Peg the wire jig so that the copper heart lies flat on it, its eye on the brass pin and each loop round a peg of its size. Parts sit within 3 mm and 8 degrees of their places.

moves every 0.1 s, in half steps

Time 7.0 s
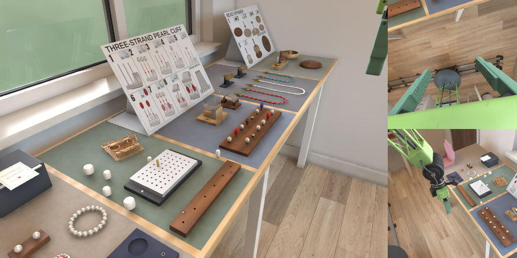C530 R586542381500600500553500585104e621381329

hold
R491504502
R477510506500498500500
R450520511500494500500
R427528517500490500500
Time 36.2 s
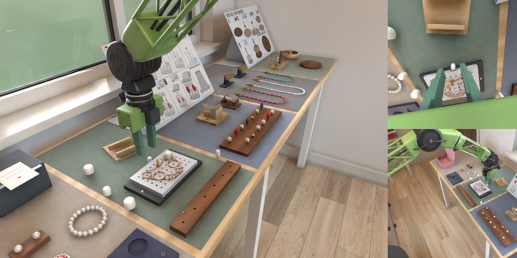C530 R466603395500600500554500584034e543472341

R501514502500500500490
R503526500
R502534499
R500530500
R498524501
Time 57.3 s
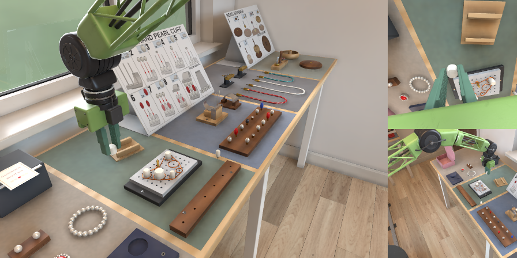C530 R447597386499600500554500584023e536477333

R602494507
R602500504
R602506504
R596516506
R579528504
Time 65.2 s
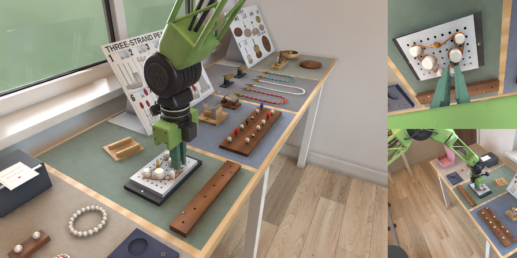C530 R488606382500600500554500584011e548454338

R500510500
R500510500
R502510499
R502510499
hold
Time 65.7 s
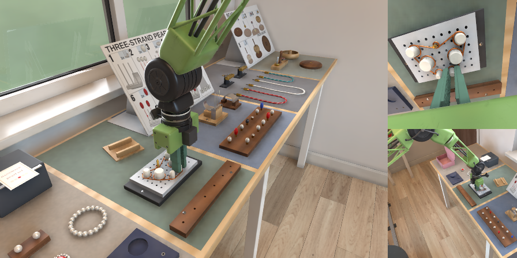C530 R488609381500600500554500584011e548456339

R500502500
R500500500
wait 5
R500500500500500500507
hold
hold
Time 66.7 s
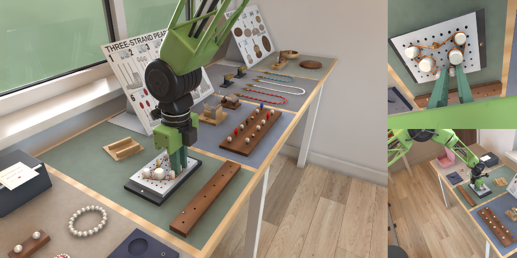C530 R488609381500600500554500584018e548456339

hold
R500496500
R500482500
R500460500
R502434499500500500503
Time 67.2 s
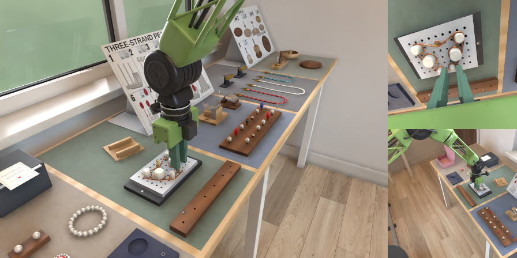C530 R488603381500600500554500584018e549453338

R503418495500500500540
R507416489500500500540
R507432487500500500540
R507458487500500500540
R509482488499500498539
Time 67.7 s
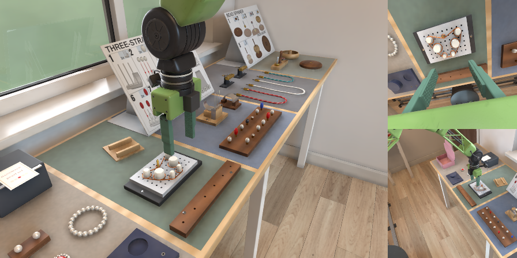C530 R490586378500600500554500584077e554439333

hold
hold
hold
R500500500
hold
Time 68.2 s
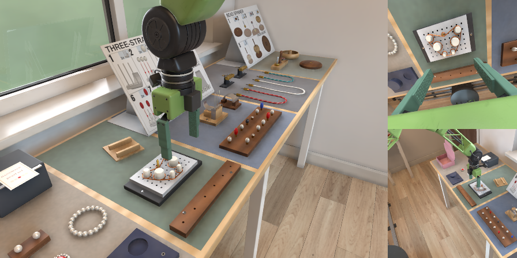C530 R490586378500600500554500584094e554438333

hold
hold
hold
hold
hold
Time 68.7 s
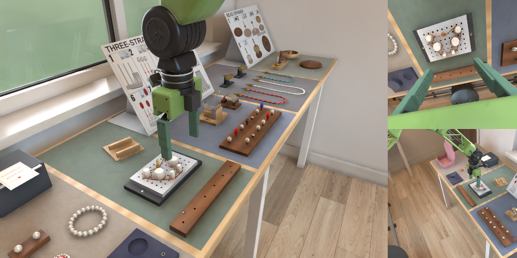C530 R490586378500600500554500584094e554438333

done
